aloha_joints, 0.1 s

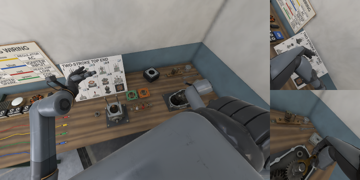R joints -35 19 22 113 -2 -67 60, 253 -595 101, -1 1 -100, 28 -96 -1, 11, tips 16 32 123, 25 60 125, 6 60 124, -13 42 57. L joints 2 16 -12 119 -147 47 -88, 549 -1 356, 37 -92 -10, -83 -38 40, 96, tips 17 13 122, 29 -106 123, 6 -107 125, -18 -107 121. Torso joints 777. Base. Camera 112 -34 739, 48 -27 -83, -48 -88 0
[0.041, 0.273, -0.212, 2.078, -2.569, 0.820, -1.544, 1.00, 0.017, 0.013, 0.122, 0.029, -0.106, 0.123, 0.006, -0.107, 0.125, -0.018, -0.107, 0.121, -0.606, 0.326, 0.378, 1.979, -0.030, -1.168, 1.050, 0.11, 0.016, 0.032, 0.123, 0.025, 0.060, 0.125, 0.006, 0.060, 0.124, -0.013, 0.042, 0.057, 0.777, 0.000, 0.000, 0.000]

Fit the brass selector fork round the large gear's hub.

[0.041, 0.273, -0.212, 2.078, -2.569, 0.820, -1.544, 1.00, 0.017, 0.013, 0.122, 0.029, -0.106, 0.124, 0.006, -0.107, 0.125, -0.018, -0.107, 0.121, -0.607, 0.322, 0.380, 1.979, -0.030, -1.164, 1.053, 0.00, 0.019, 0.051, 0.117, 0.024, 0.049, 0.121, 0.006, 0.052, 0.121, -0.013, 0.042, 0.058, 0.777, 0.000, 0.000, 0.000]
